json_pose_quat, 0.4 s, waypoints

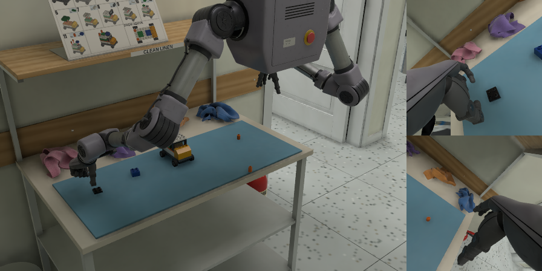R 330 -310 238, 0 0 -100, 100 0 0, 96, tips 15 -12 123, 26 105 124, 5 106 125, -16 106 122, -40 102 103. L 374 540 64, 3 -1 -100, -100 0 -3, 27, tips 15 -18 109, 23 -75 110, 5 -44 74, -11 -40 66, -27 -38 59. Base. Camera -996 1033 935, 72 -53 -44, -60 -80 -1
{"right": {"position": [0.330, -0.310, 0.238], "rotation": [0.000, -0.707, -0.708, 0.003], "gripper": 0.096, "thumb": [0.015, -0.012, 0.123], "index": [0.026, 0.105, 0.124], "middle": [0.005, 0.106, 0.125], "ring": [-0.016, 0.106, 0.122], "little": [-0.040, 0.102, 0.103]}, "left": {"position": [0.374, 0.540, 0.064], "rotation": [0.008, -0.706, 0.709, -0.013], "gripper": 0.027, "thumb": [0.015, -0.018, 0.109], "index": [0.023, -0.075, 0.110], "middle": [0.005, -0.044, 0.074], "ring": [-0.011, -0.040, 0.066], "little": [-0.027, -0.038, 0.059]}, "base": [0.000, 0.000, 0.000]}

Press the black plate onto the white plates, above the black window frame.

{"left": {"position": [0.374, 0.527, 0.053], "rotation": [0.009, -0.705, 0.709, -0.012], "gripper": 0.026, "little": [-0.027, -0.038, 0.060]}}
